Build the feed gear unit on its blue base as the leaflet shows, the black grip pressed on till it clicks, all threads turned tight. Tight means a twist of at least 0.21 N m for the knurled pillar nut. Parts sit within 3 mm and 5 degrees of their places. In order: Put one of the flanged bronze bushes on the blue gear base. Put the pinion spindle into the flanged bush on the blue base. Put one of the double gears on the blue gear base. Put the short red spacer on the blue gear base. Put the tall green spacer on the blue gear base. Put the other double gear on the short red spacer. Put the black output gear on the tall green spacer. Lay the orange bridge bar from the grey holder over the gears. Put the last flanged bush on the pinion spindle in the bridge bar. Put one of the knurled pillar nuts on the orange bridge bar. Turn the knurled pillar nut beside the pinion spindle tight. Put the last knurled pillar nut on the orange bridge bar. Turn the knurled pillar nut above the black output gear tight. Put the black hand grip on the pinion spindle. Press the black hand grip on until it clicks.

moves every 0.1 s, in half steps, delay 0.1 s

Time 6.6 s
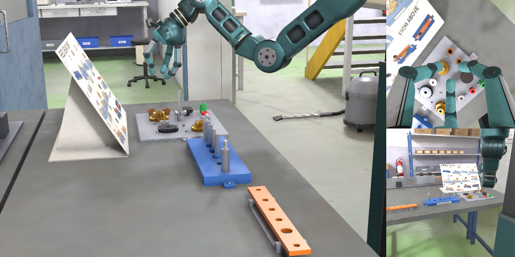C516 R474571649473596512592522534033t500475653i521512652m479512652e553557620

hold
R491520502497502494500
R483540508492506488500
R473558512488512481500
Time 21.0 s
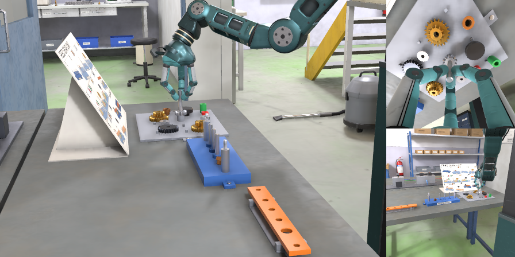C516 R488587634500600500590500543007t500487651i509505650m490506650e562543612

R500480494
R503460486500498500500
R510444461503494506500
R518436431505490514500
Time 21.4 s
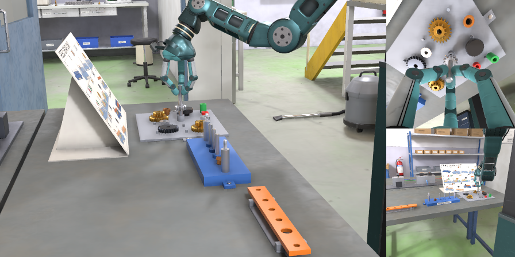C516 R489578628497600501589502545007t500487651i509505650m490506650e563544610

R525438409507486529500
R530448396508482539500
R531458389507480540500
R530466388504478537500
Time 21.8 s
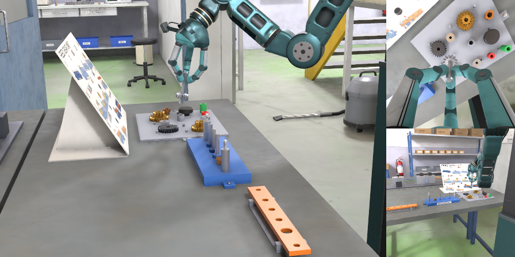C516 R494568608472596505580520556007t500487651i509505650m490506650e576554599

R529472389500476524500
R526478389498474510500
R524484388497474503500
R526488386496474498500
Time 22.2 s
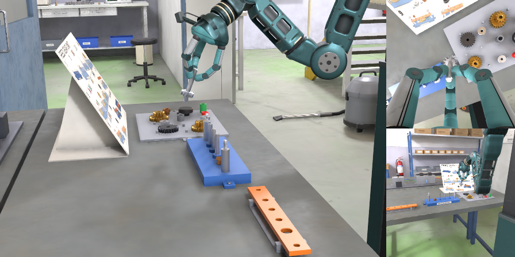C516 R500563583461592499566529570007t500487651i509505650m490506650e585557591

R527494385497472497500
R527498385496472498500
R527502388496474498500
R527510388499474496500
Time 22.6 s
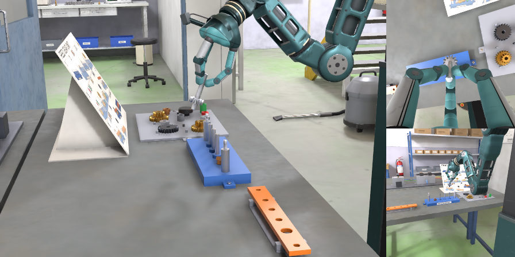C516 R506563557463592489551529581007t500487651i509505650m490506650e586557585

R524522388503474486500
R521532393508474473500
R516542411514480465500
R511550433518486464500t500510495m510493495
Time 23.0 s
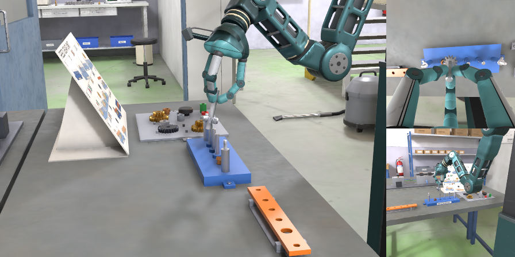C516 R511570535482598491539515591007t500487651i509505650m490506650e578554576

R506546459517492468500
R502534485511496476500
R500518497506498489500
R501504501
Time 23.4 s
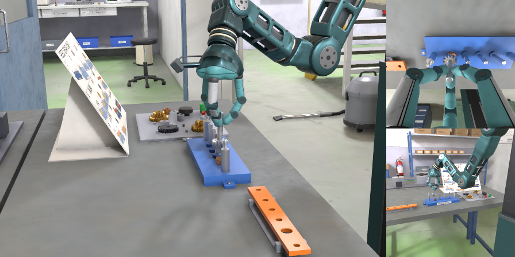C516 R513578529501600501536499593007t500487651i509505650m490506651e572550571

hold
hold
R499514501497500500500
R499526501
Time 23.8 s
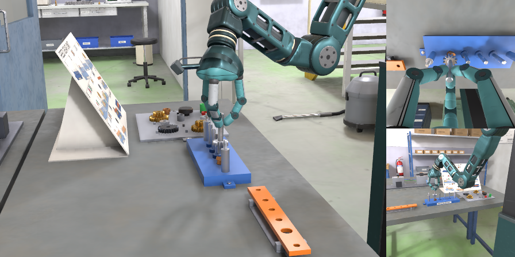C516 R513579529501600500536500593007t500487651i509505650m490506651e572550571

R500528500497502500500
R500524500
R501522501500500500500
R501528501
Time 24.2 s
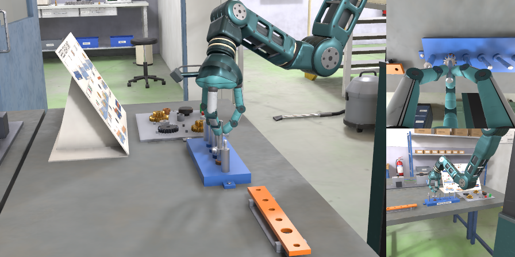C516 R512583530500600498537502593006t500487650i509505649m490506651e574551572

R500528500
Rm511493493
hold
R503518500
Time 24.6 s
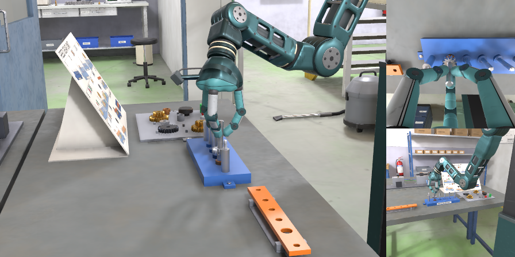C516 R512584530500600498537502593006t500488650i508505649m489506650e574551572

R503516500
R503506500
R501496499
R499494499
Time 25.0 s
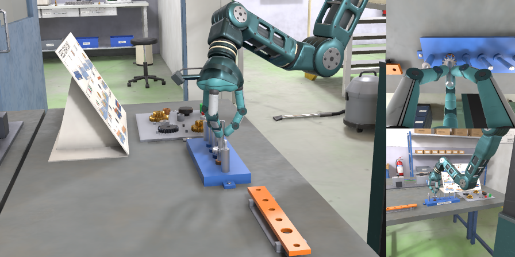C516 R513584530500600499537501593006t500487650i508505649m489506651e574552572

R500492500i490494494m512492493
R504492502503500500500
Rm512492493
R503498500500500500500m512492493
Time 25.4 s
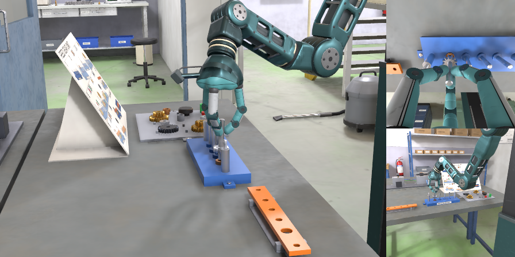C516 R513583530501600500537500593006t500487650i508505649m489506651e574551572

Rm512492493
Ri490495494m512492492
Ri490495494m512491492
R499500501i490495494m512491492
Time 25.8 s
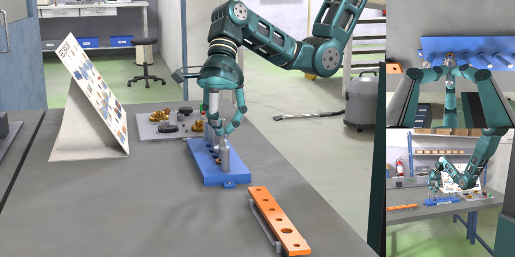C516 R513583530501600500537500593006t500487650i508505649m489506651e574551572

R497500500500500497500i490495494m512491492
R494502500500498494500i490495494m512491492
R494506500500498494500i490495494m512491492
R497508500500500497500i490495494m512491492
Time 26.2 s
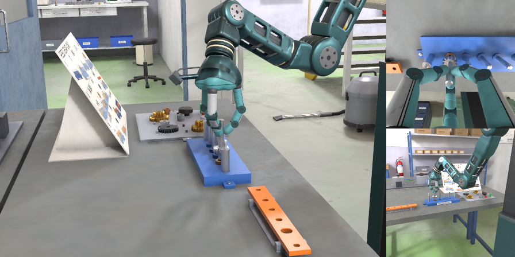C516 R512584530504600500536498593006t500487650i508505649m489506651e572550572

R500510500i490495494m512491492
R503514500i490495494m512491492
R503514500i490495494m512491492
R500512500i490495494m512491492
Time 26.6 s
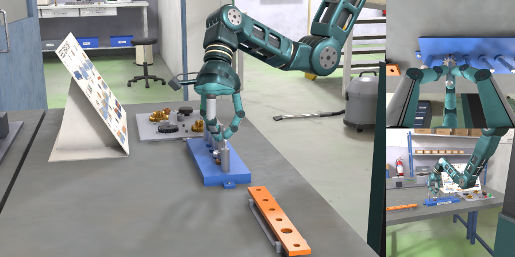C516 R512586530504600500536498593006t500487650i508505649m489506651e573551572

R500510500i490496494m512491492
R500506500t499510495i490496494m512491492
Rt499510495i490496494m512491492
Rt499509495i490496494m511491492
Rt499509495i490496494m511491492
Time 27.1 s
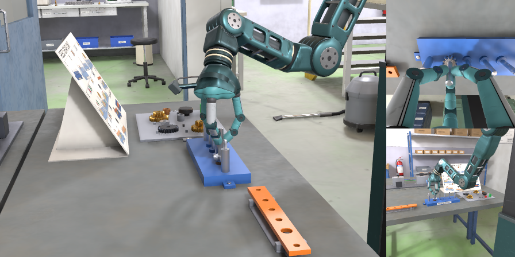C516 R512588530504600500536499593007t500487651i508505650m489506651e573551572

Rt499510495i490496494m511491492
Rt499507497i492497496m509493495
Rt500502499i497499499m503498499
Rt500499500i501500500m499500500
R500498500t500499500i501501500
R500496500t500498500i502501500m499501500
R499478501t500498500i502501500m498501500
R498458507t500494500i506504500m494503500
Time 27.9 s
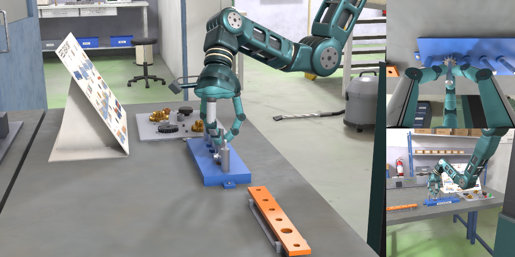C516 R512587530504600500536498593011t500484651i510506650m487507651e573551572

R499442534497500506500t500488501i513507502m489506501
R497436565495500513500t500488501i513508502m489506501
R496454596490500525500t500492501i510506502m492505501
R495476616489502538500
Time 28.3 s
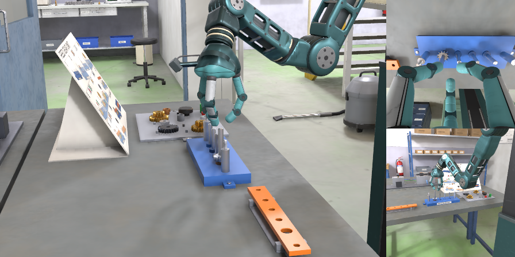C516 R511574539496600497536504593036t500472652i522513652m477513652e575553578

R495494624491504544500
R495506624497504541500t500499500
R494516623505506528500
R491520620509508513500
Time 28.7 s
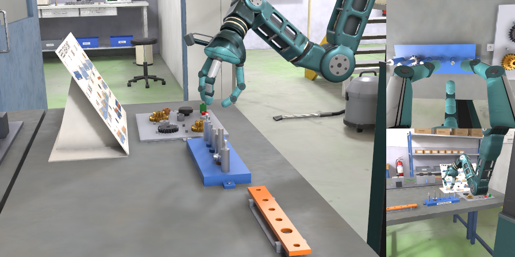C516 R510574567467594492535520592042t500470652i525515652m474515652e591559589

R488526620511508500500
R487532618513508491500
R488532611512506486500
R490532602508504485500
